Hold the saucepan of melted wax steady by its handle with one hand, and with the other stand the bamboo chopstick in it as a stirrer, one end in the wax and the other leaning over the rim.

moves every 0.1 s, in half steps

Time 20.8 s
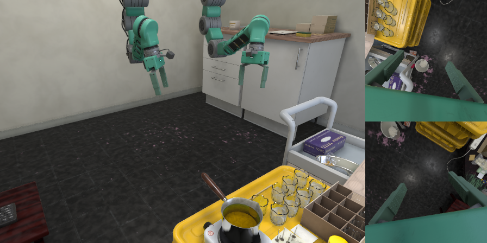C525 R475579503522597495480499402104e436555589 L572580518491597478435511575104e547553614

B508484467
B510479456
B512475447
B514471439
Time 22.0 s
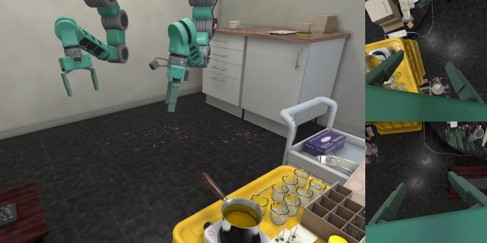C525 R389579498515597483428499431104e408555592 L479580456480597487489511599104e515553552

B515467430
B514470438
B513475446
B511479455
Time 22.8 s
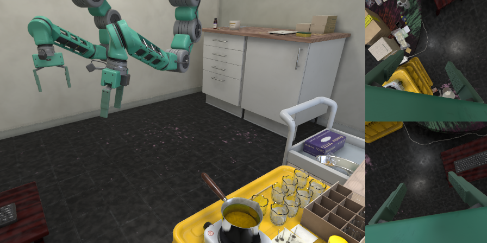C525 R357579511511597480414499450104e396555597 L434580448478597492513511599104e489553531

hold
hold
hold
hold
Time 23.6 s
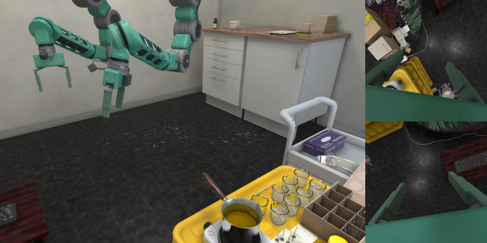C525 R360578509510598480414498450104e396555597 L436580448478597492512511599104e490553531

R562490465498500509500 L562500503505492503460
R581486456498500511500 L580500504505490503500
R591482448496500511500 L590500502507488503460
R594482443492500512500 L595500503507486505460
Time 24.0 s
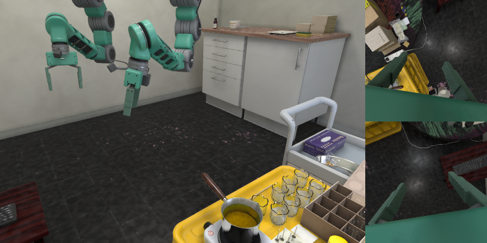C525 R376575500502598478414490450104e389556598 L453580449475597494504507600082e494554535

R594482443490502510500 L597500504505486505460
R595482445489502508500 L599502504505488505460
R595480445489500506500 L597502504505488505465
R596480441487498505500 L597500502505488505500
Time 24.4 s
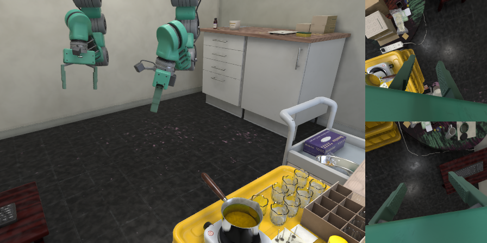C525 R393572490496596472414482452104e383558589 L470580449472596495496504600051e498554540

R596480441484500503500 L597500502505486505500
R596482443484500503500 L597500502503486505500
R596480443482500502500 L595500503504486507500
R598480443482498500500 L595500503504486507500
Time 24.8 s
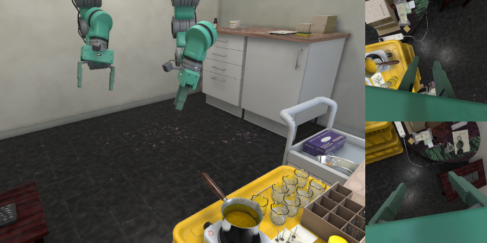C525 R416568476493591460415473455104e386559576 L492580450467594495485500599034e500553542

R598480443481498498500 L595500503504488507500
R598478443481498496500 L597500502502488508500
R598478443480498492500 L596500500500486508500e514486489
R600480440480496490500 L596500500500486508500
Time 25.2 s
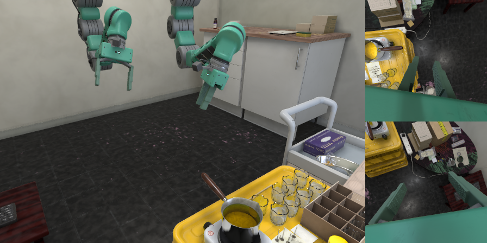C525 R436563464496585448415470457104e393559566 L512580450462592492476498597034e503551540

R598480443480496490500 L595500503499486506500
R600480442481496488500 L596500500499486506500
R602478442481494486500 L598498500498486509500
R602478442480494484500 L596498500498486509500
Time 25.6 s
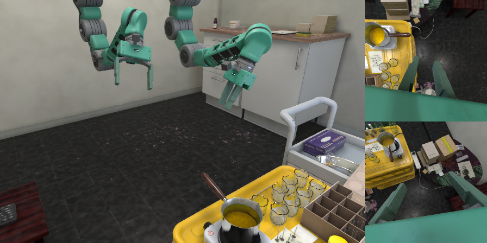C525 R457559452505577437414471459104e401557557 L532580450457589487466497594034e508548536

R602478442482494481500 L596498500498486509500
R602480442483492479500e521494481 L596500500497486507500e537466482
R602478442483492477500e534488468 L596500498495484507500
R601478444485492477500 L594500501493484508500
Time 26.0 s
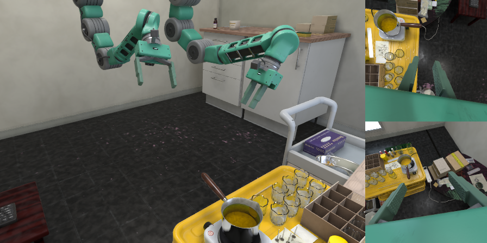C525 R476555442517569429412478458104e409553551 L550580450454587481458497591034e517543531

R603478444486490474500 L596500500493484508500
R603476444486488472500 L598496498493486506500
R603480446488488472500 L596498498493486506500
R596480449490490471500 L587500498493486506500
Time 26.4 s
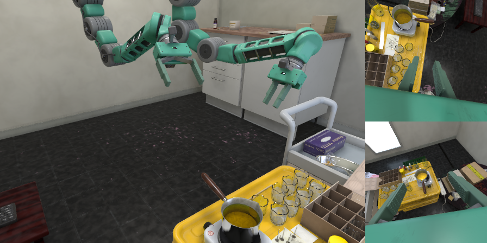C525 R498550431533558426412490453104e417548543 L570579450452583472449499586034e528541527

R575482460493490477500 L569500500495488505500
R553488469496492482500 L549500500496492503500
R525494483498496490500 L524500499498496500500
hold
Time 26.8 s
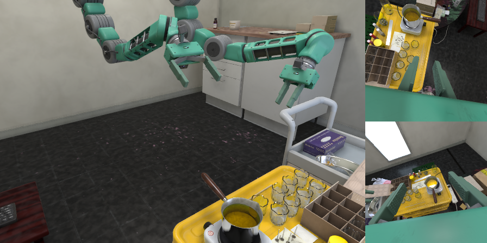C525 R511547425544550426414500449104e421543538 L581579450451581467444500583034e535539525

hold
hold
hold
R500500498
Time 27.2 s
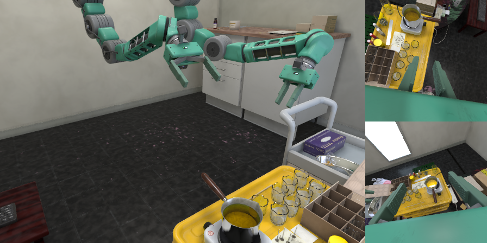C525 R511547425544550426414500449104e421544539 L581579450452581467443500582034e535539525

hold
R500506500 L500504500
R500514500e498514500 L500512500e500508500
R500524500e500526500 L500522500e500520500
R498532500e500536500 L500532500e500534500
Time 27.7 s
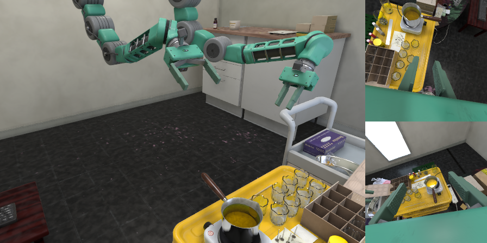C525 R511550425544550426414500449104e421546539 L581582450452581467444500583034e534541525

R498538500e500540500 L500540500e500540500
R500548500e498546500 L500548500e498544502
R500556500e498548502 L498556500e498548502
R500554500e498548502 L500554500e498548502
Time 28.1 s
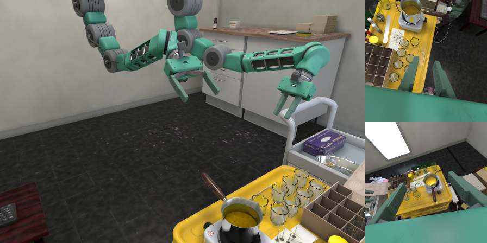C525 R510560425544550426414500449104e421555539 L581592450452581467443500582034e534550525

R500550500e498546500 L500548500e500548500
R500544500e500546500 L500544500e500546500
R500544500e500546500 L500544500e500546500
R500544500e500546500 L500544500e500546500
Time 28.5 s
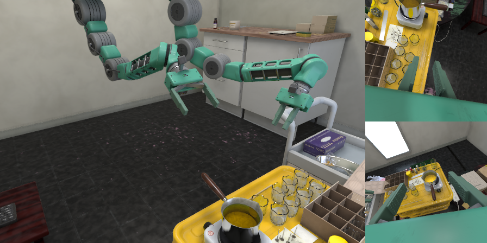C525 R510570425544550426414500449104e421565539 L581602450452581467444500583034e534560525

R500546500e500546500 L500544500e500546500
R500546500e500546500 L500546500e500546500
R500546500e498546500 L500548500e500546500
R500546500e498546500 L500548500e500546500
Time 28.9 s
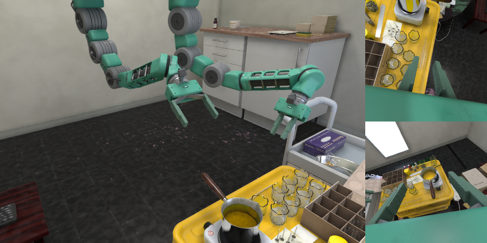C525 R510580425544550426414500449104e421574539 L581611450452581467444500583034e534569525

R500544500e500546500 L500544500e500544500
R500544500e500546500 L500542500e500544500
R500544500e500544500 L500544500e500546500
R500546500e498544500 L500546500e500546500
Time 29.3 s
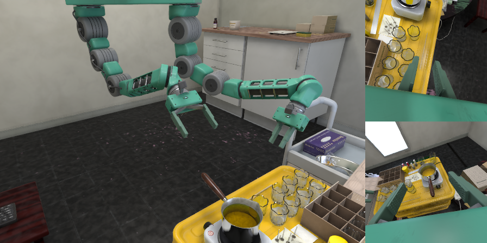C525 R510589425544550426414500449104e421584539 L581621450452581467443500583034e534579525

R500542500e500542500 L500542500e500542500
R500542500e500544500 L500542500e500542500
R500544500e500544500 L500544500e500544500
R500544500e500544500 L500544500e500546500
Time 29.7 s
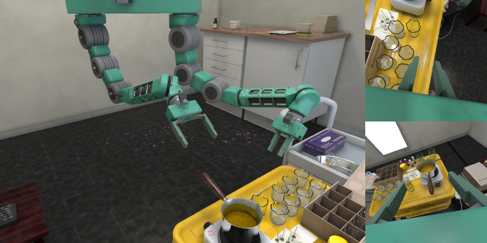C525 R510597425544550426414500449104e421593539 L581628450452581467444500583034e534588525

R500542500e500544500 L500542500e500544500
R500544500e500546500 L500544500e500544500
R500546500e500546500 L500544500e500544500
R500544500e500546500 L500546500e500546500
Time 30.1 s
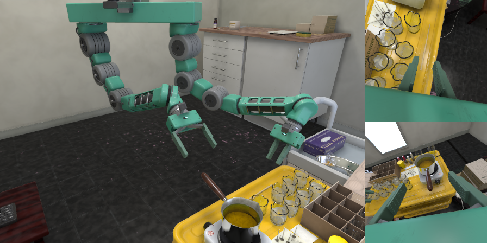C525 R510607425544550426414500449104e421602539 L581639450452581467444500583034e534597525

R500540500e500544498 L500540500e500544500
R500530500e502540498 L500532500e500540500
R500520498e502528498 L500520500e500528500
R502512498 L500514500e500516500
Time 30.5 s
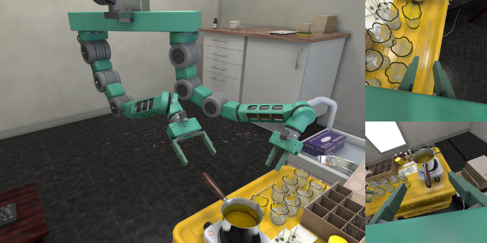C525 R510614425544550426414500449104e421610538 L581646450452581467443500582034e534605525

hold
hold
hold
R502510498 L495514495502498498482
